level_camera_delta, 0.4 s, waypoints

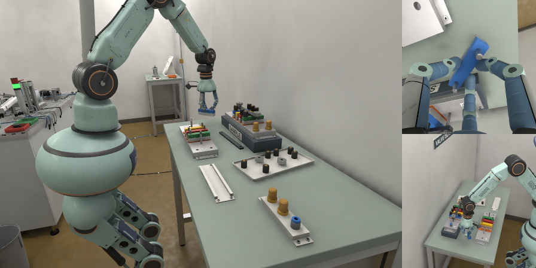R 18 302 1157, 0 100 0, 57 1 82, 22, tips 0 -21 146, 15 11 145, -15 11 145. Base. Camera 390, -2 35 94, 100 4 0

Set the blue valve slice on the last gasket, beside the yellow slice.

R458448407497448501485t500507497i498495498m503495498 B500500500
